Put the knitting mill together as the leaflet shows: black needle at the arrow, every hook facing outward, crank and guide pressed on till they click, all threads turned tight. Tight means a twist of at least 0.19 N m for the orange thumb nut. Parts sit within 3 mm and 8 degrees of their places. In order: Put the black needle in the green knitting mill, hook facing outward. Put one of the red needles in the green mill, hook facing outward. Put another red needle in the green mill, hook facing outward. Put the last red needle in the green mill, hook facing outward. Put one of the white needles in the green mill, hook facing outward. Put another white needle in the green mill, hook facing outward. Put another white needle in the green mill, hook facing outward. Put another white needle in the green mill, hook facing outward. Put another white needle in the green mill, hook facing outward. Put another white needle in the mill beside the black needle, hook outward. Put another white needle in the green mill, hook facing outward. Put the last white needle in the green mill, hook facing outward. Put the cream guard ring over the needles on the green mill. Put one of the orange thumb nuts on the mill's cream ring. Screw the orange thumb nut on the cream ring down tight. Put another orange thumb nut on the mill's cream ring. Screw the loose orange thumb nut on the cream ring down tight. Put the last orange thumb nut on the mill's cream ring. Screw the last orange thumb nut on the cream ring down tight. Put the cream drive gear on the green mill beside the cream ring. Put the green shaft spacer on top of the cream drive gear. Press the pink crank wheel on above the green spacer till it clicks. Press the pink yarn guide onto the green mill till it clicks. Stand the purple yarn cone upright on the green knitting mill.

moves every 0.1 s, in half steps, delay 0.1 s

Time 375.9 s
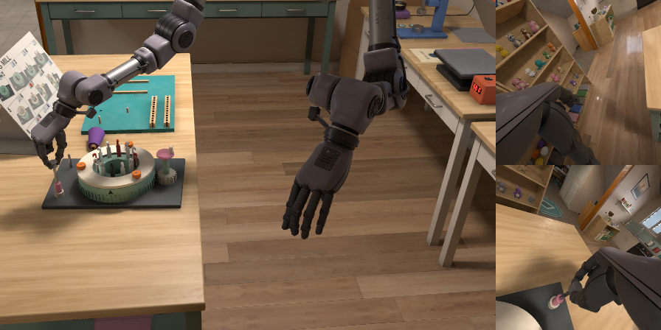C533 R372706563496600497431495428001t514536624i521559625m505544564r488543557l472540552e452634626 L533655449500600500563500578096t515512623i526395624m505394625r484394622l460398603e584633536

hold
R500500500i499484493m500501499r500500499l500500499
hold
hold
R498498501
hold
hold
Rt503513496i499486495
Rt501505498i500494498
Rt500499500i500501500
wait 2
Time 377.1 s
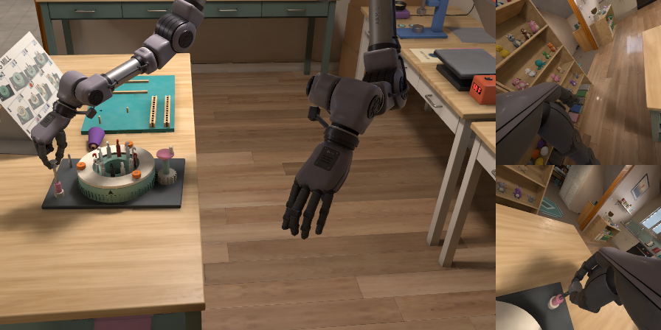C533 R372706563496600497431495428004t514534624i522560625m505545563r488543556l472540551e452634627 L533655449500600500563500578096t515512623i526395624m505394625r484394622l460398603e584633536

Rt500499500i500500499
Rt500498500i500502500
Rt500492500i500506500m500499502r500499502l500499502
Rt500489500i501511500m500498506r500499505l500499504
Rt501491500i501509500m500498507r500497506l501498505
Ri500504500m500499507r500498506l500499505
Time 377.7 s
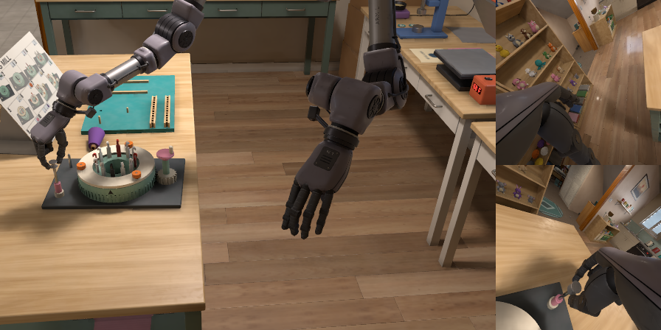C533 R372706563496600497431495428014t514527624i522567625m505544566r488542558l473539553e452634627 L533655449500600500563500578096t515512623i526395624m505394625r484394622l460398603e584633536

Rm500500505r500499505l500499504
hold
R500484500m500501502r500500502
R501466502500502500500l500500501
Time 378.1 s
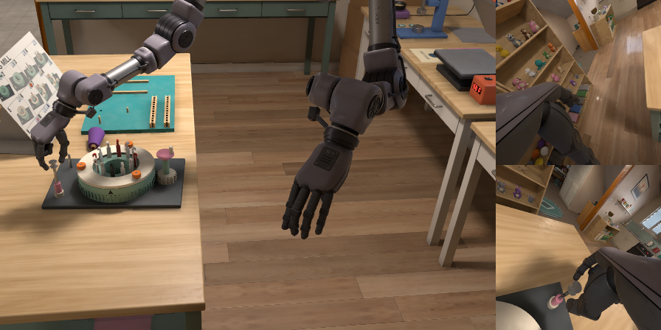C533 R372706563496600497431495428020t515522624i523571625m505543573r489540565l473538559e452634627 L533656449500600500563500578096t515512623i526395624m505394625r484394622l460398603e584633536

R502456523500512497500m500500501
R506458555501526494500t500498500i500502500
R509482590501538494500t500495500i501505500
R513510612500548493500t500491500i501508500
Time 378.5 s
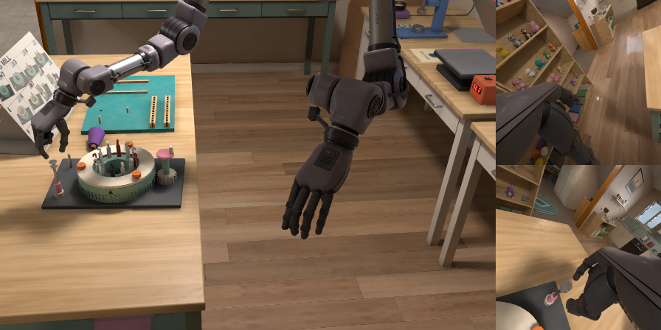C533 R372698568498600497424497435021t515522624i523571625m505544574r489540566l473538560e456639634 L533655449500600500563500578096t515512623i526395624m505394625r484394622l460398603e584633536

R514532627501550492500t500492500i501507500
R512538625502548493500
R512542625503546498500
R514542624502544499500
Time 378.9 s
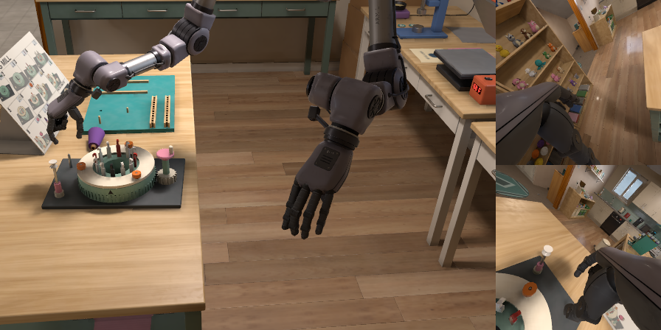C533 R375702593502600498407501464034t515513624i523580625m505543574r489540566l473538560e462645652 L533655449500600500563500578096t515512623i526395624m505394625r484394622l460398603e584633536

R514542624502540499500
R511540623503538500500
R511536609502534503500
R512532598502530503500
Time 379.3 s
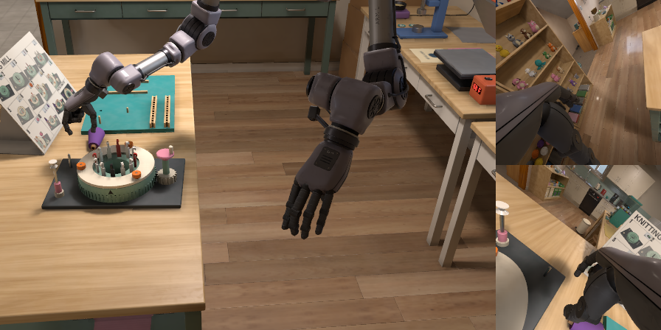C533 R378710618501600499400501493034t515513624i523580625m505543574r489540566l473538560e466646669 L533656450500600500563500578096t515512623i526395624m505394625r484394622l460398603e584633536

R509528563501518502500
R503528530501508502500
R500520507
R501510502
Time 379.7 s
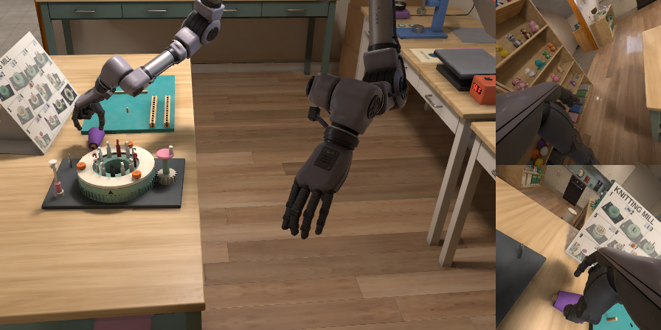C533 R379717633500600499400500507034t515513624i523580625m505543574r489540566l473538560e469646677 L533656449500600500563500578096t515512623i526395624m505394625r484394622l460398603e584633536

R500502500
hold
hold
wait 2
R502518496500502500500
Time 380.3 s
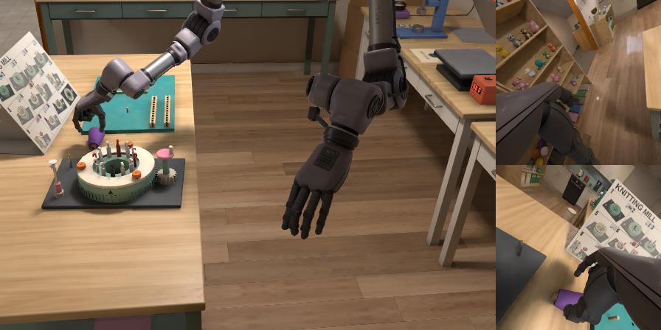C533 R379718633499600500400499508034t515513624i523580625m505543574r489540566l473538560e469646676 L533656449500600500563500578096t515512623i526395624m505394625r484394622l460398603e584633536

R504538495500504500500
R504552495500504500500
R502552499
R498542501
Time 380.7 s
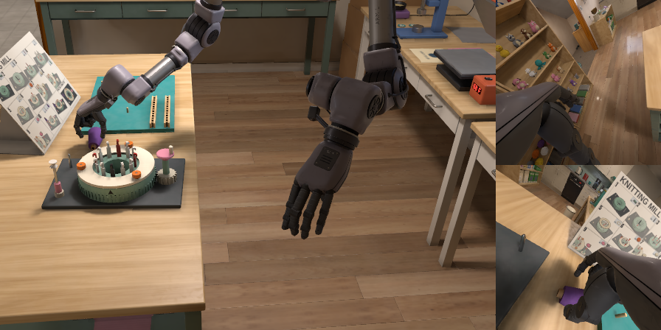C533 R380724632500600500400500510034t515513624i523580625m505543574r489540566l473538560e469647672 L533655449500600500563500578096t515512623i526395624m505394625r484394622l460398603e584633536

R500532500
R500518500
hold
hold
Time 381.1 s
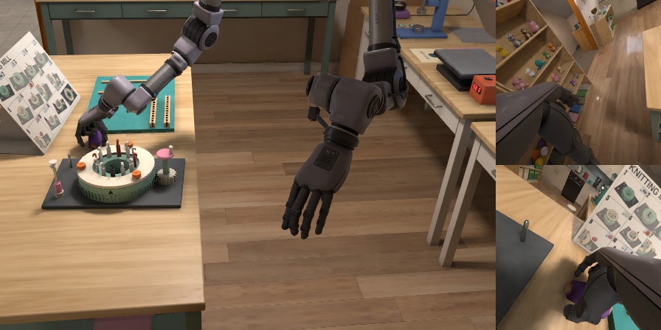C533 R380731632500600500400500510034t515513624i523580625m505543574r489540566l473538560e468647667 L533655449500600500563500578096t515512623i526395624m505394625r484394622l460398603e584633536

R500500500t500503500i500498500
Rt500506500i500495500
Rt500506500
Ri500496500
Rt500503500i500496500
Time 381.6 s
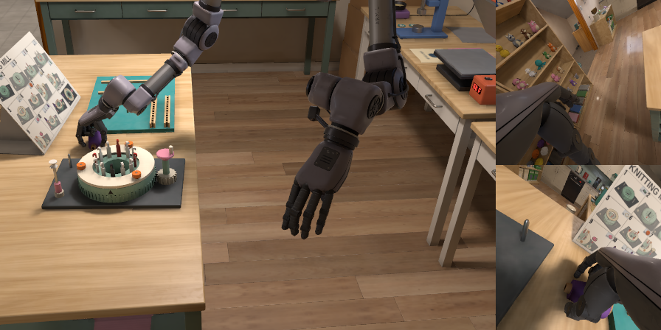C533 R380732632499600500400499510028t515517624i523576625m505543574r489540566l473538560e468647667 L533656449500600500563500578096t515512623i526395624m505394625r484394622l460398603e584633536

Rt500503500i500496500
Rt500504500i500496500
Rt500504500i500496500
Rt500504500i500496500
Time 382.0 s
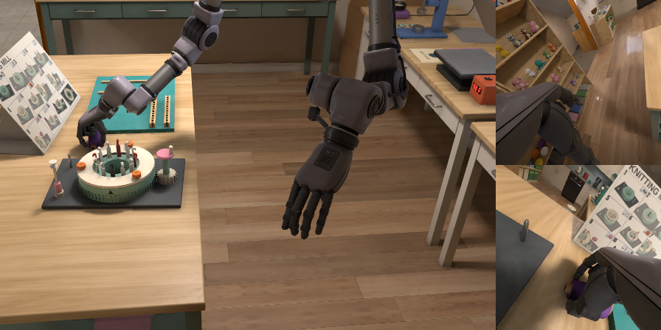C533 R380732632499600500400499510022t515521624i523571625m505543574r489540566l473538560e468647667 L533655449500600500563500578096t515512623i526395624m505394625r484394622l460398603e584633536

Rt500504500i500496500
Rt499500500i500501500
Rt500501500i500499500m500500499l500500499
Rm500500498r500501499
Rt500503500i500498500l500500498
Rr500500499
Rt500503499m500500499r500500499
hold
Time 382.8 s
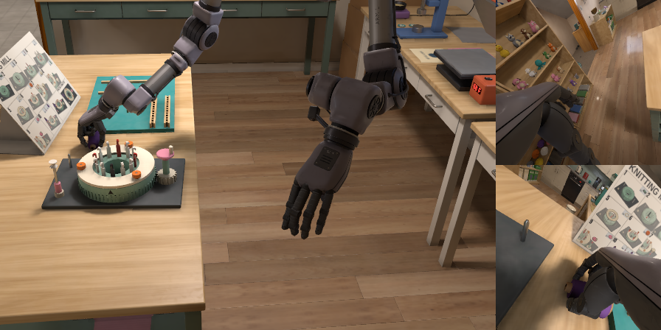C533 R380731632499600500400499510018t515524625i522569626m505544573r489540565l473538558e468647667 L533655449500600500563500578096t515512623i526395624m505394625r484394622l460398603e584633536

R500498500i500498499
R500488497t500502500
R501476494
R501470494i500498500
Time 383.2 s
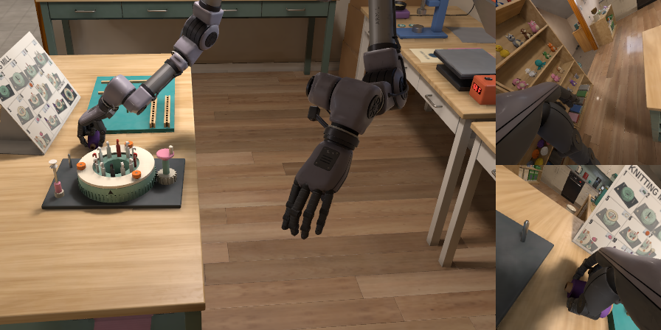C533 R380731632499600500400499510018t515524624i522569625m505544572r489540564l473538558e468647668 L533656449500600500563500578096t515512623i526395624m505394625r484394622l460398603e584633536

R500470497
R500470503
R499470506
R499472513
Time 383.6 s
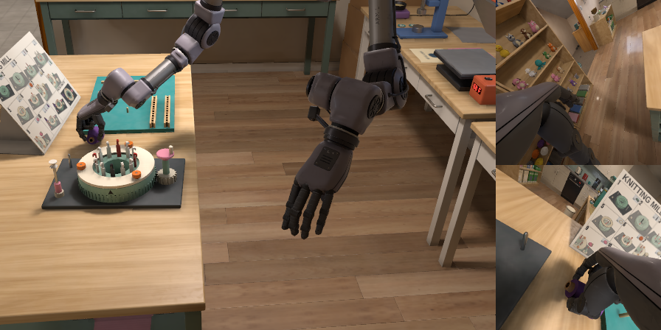C533 R380724632499600500400499510018t515524625i522569626m505544572r489540564l473538558e469647671 L533655449500600500563500578096t515512623i526395624m505394625r484394622l460398603e584633536

R499476518
R498484524
R499488528
R497490530
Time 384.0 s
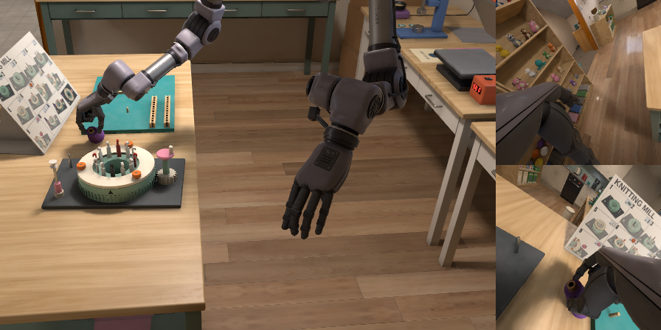C533 R380719635499600500400499510018t515524625i522569626m505544572r489540564l473538558e469646677 L533655449500600500563500578096t515512623i526395624m505394625r484394622l460398603e584633536

R498494531
R498498531
R499502533
R500504530
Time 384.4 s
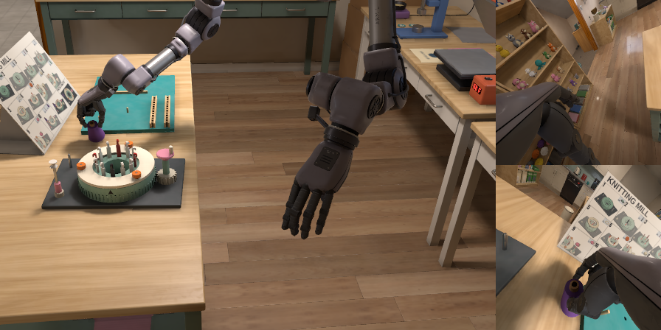C533 R379718641499600500400499510018t515524625i522569626m505544572r489540564l473538558e469644683 L533655449500600500563500578096t515512623i526395624m505394625r484394622l460398603e584633536

R499506528
R500508520
R499508513
hold
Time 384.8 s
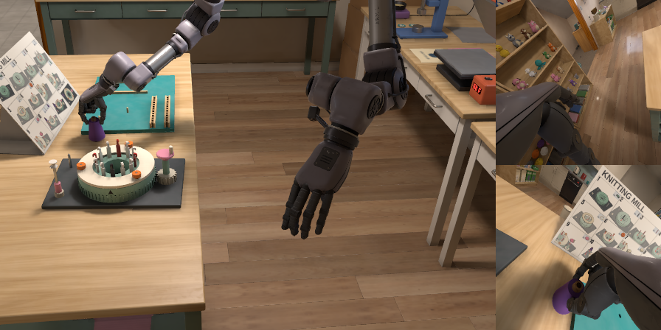C533 R379718647499600500400499510018t514524625i522569625m505544572r489540564l473538558e468642688 L533656450500600500563500578096t515512623i526395624m505394625r484394622l460398603e584633536

hold
hold
Rt502504499i500496499
Rt502509498i499492498m500500498r500500498l500500499
Rt502513497i499488497m500500497r500500497l500500498
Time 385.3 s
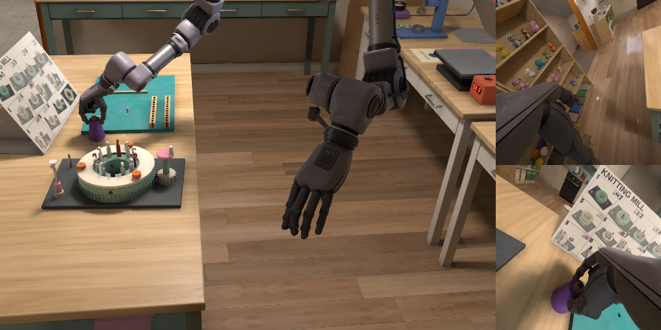C533 R379719648499600500400499510018t514523625i522569625m505544572r489540564l473538558e468642688 L533656449500600500563500578096t515512623i526395624m505394625r484394622l460398603e584633536

Rm500500497l500500498
Rm500500497r500500497l500500498
Rm500500497l500500498
Rm500500497r500501497l500501498
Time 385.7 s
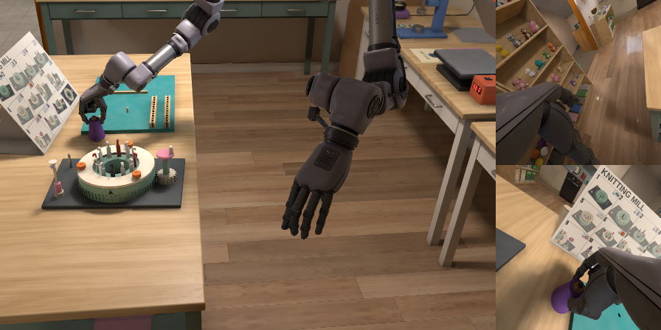C533 R379719648499600500400499510017t514524624i522568625m505544568r489540561l473538555e468642688 L533656449500600500563500578096t515512623i526395624m505394625r484394622l460398603e584633536

hold
R502500499m500500497r500501498l500501498
R502486499
R500470497t503510498i499490498m500501498r500501498l500501498
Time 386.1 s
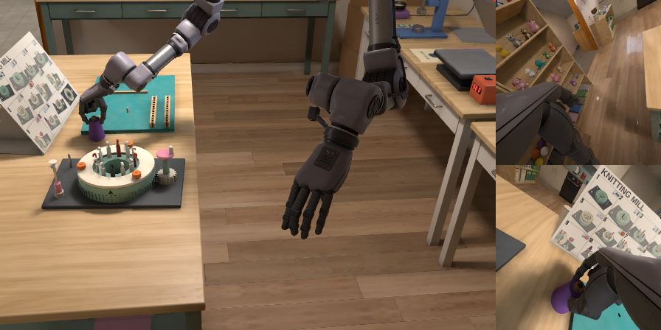C533 R379719648499600500400499510017t514524624i522568625m505544565r488541558l473539553e468642688 L533656449500600500563500578096t515512623i526395624m505394625r484394622l460398603e584633536

R497452485t502506499i499494499r500501499
R494444468t502505499i499495499m500501501r500500501l500501500
R486448433t502506499m500500502l500500501
R481456403500498497500t501505499m500500503r500499502l500499502
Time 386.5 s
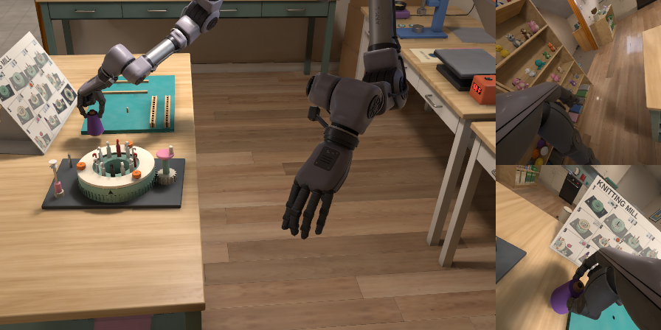C533 R378710645499600500400499510018t515524624i522569626m505545563r488542556l472540551e467641691 L533656450500600500563500578096t515512623i526395624m505394625r484394622l460398603e584633536

R478462379t501506499
R478464379500498500500r500500501
R478464379
R477466385500498500500
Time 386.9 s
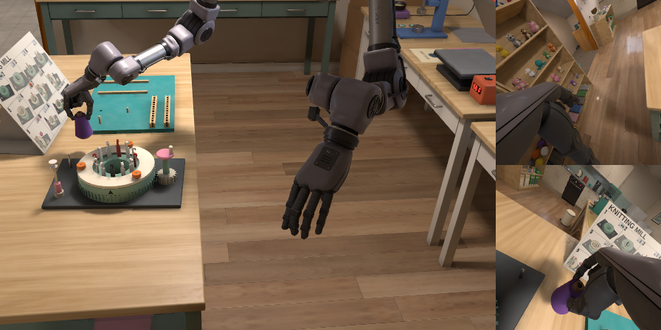C533 R374702623500600499400500509018t515524624i522569626m505545566r488542558l473539553e464645671 L533656449500600500563500578096t515512623i526395624m505394625r484394622l460398603e584633536

R481476397500496500500
R485490419
R491512454
R496524481
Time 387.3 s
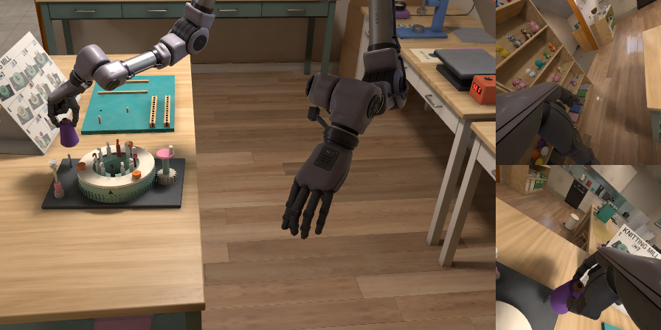C533 R370697602500600500400500507018t515524624i522569626m505545566r488542559l473539553e460644650 L533655449500600500563500578096t515512623i526395624m505394625r484394622l460398603e584633536

R501520502t501507499i499493498
Rt501506499i500494498
R500500500m500499501
Ri500495499r500500501l500500501
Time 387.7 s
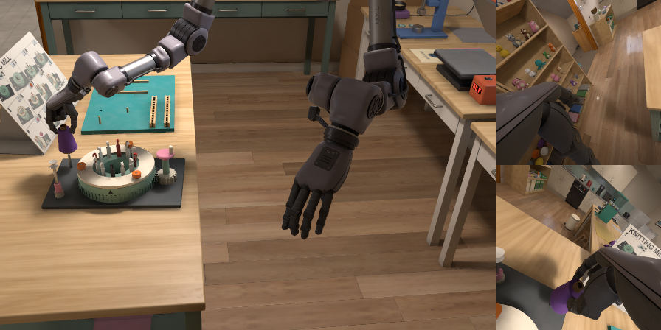C533 R370700599500600500400500507018t515524624i522568625m505545566r488542559l473539553e460644647 L533656449500600500563500578096t515512623i526395624m505394625r484394622l460398603e584633536

hold
hold
hold
R500502500498500501500
